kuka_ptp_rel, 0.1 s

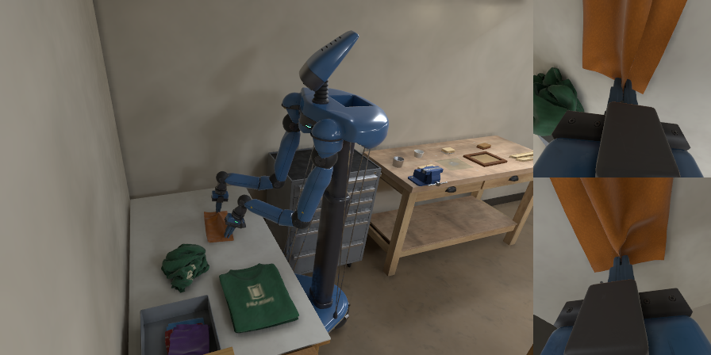R joints 13 5 94 2 -91 -102, 493 -303 30, 15 0 -99, 99 0 15, 2. L joints -41 6 91 -17 -77 -48, 476 -42 35, 43 0 -90, -90 0 -43, 6. Torso joints 748. Base. Camera 669 1450 1206, -23 -85 -48, -97 25 3

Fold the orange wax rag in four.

R: GRIP(3.1)
L: GRIP(4.9)
